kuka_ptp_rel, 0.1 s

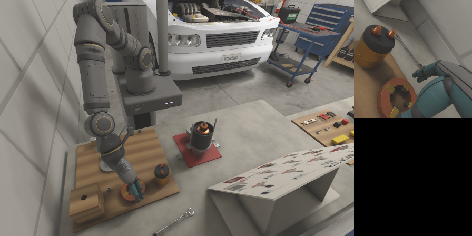R joints 48 40 27 102 33 18 -78, 529 -135 872, 0 0 -100, 95 30 0, 81, tips 13 -9 104, 18 87 105, 3 88 105. Torso joints 561. Base. Camera 799 -112 1379, -68 30 -67, 37 93 4

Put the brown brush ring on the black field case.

PTP_REL {A1 0.21, A2 0.68, A3 0.30, A4 0.04, A5 0.04, A6 -0.61, A7 -0.44}
